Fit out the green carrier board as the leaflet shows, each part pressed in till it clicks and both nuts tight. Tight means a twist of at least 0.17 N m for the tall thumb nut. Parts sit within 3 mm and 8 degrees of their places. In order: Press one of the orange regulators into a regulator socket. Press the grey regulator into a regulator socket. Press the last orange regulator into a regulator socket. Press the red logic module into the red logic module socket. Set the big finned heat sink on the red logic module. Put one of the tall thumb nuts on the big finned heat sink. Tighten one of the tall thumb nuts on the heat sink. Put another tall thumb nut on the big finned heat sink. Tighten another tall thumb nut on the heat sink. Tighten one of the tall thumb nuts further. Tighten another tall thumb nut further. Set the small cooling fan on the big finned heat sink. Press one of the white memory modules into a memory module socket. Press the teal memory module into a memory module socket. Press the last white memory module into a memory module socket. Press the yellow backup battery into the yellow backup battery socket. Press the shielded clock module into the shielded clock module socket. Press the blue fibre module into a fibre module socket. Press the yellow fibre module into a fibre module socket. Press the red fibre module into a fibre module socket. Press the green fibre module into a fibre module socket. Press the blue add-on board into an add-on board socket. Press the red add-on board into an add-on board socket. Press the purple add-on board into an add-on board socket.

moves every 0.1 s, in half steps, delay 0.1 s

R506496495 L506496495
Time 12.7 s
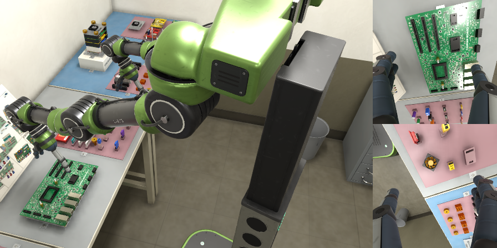C544 R442751564500600500413500549126t500425646i512574647m488574647e494665526 L381751459500600500587500451126t500575645i512426647m488426647e436663426

R506490495e494484505 L506490495e494484503
R506476495e494470505 L506476495e496472502
R506460497e494454505 L506460497e496456502
R506452495e494444505 L508452497e496446502
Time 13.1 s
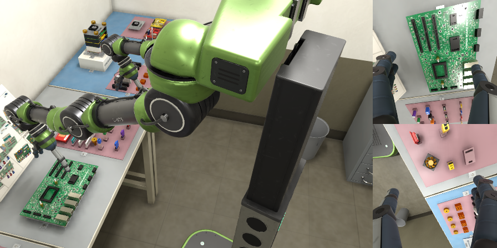C544 R442749564500600500413500549126t500425646i512574647m488574647e494664526 L381749459500600500587500451126t500575645i512426647m488426647e436662426

R506456495e494446505 L508456495e494448503
R506472495e494462505 L508470495e494464503
Re494478505 Le494478503
hold
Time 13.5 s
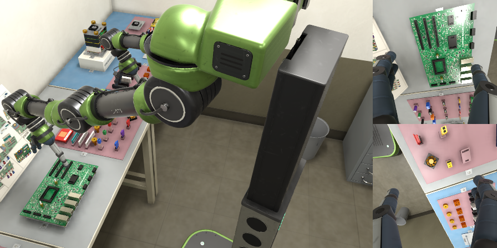C544 R442743564500600500413500549126t500425646i512574647m488574647e494657526 L381743459500600500587500451126t500575645i512426647m488426647e436655426

hold
R509510493502500502500 L500500502508508503500t500492500i500508500m500508500
R519524488502500504500 L495506507516520505500t500488500i500512500m500512500
R532546481505500508500 L487512513529536507500t500489500i500511500m500511500
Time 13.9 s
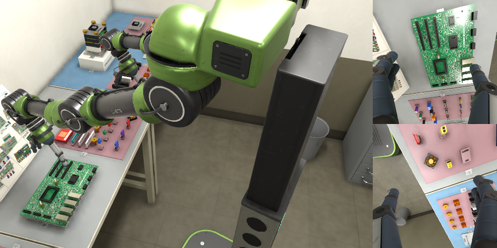C544 R442744563500600500413500549126t500425646i512574647m488574647e494657526 L381743460499600502586502449122t500570646i512431647m488431647e436656426

R544558474507500509500 L482514518539550512500t500489500i500511500m500511500
R563574464509502513500 L478514520548570518500t500489500i500511500m500511500
R582578454509502513500 L479512516550586522500t500489500i500511500m500511500
R606578446509504513500 L483508508546598524500t500489500i500511500m500511500
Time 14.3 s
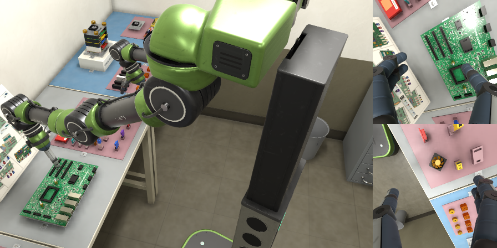C544 R450755559494600504413492550126t500425646i512574647m488574647e505672519 L377746464497596527564522426093t500556646i512446647m488446647e440663422

R621570443509504513500 L491504495541606526500t500489500i500511500m500511500
R641564439507508511500 L498500478531610529500t500489500i500511500m500511500
R657558438507512509500 L505498463523612532500t500489500i500511500m500511500
R675560438502518502500 L509498447511614535500t500489500i500512500m500512500
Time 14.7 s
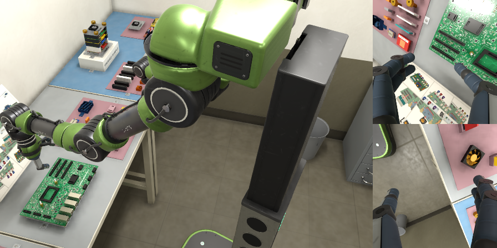C544 R471768549486599510416483552126t500425646i512574647m488574647e529691504 L375747464508587548504548412066t500542646i512459647m488459647e445672415

R684566443498522496500 L510498431501614536500t500488500i500512500m500512500
R673580460489528487500 L507498417489612537500t500487500i500512500m500512500
R653590478482530482500 L502496409481606536500t500487500i500513500m500513500
R624592497476532478500 L496494408473596535500t500487500i500513500m500513500
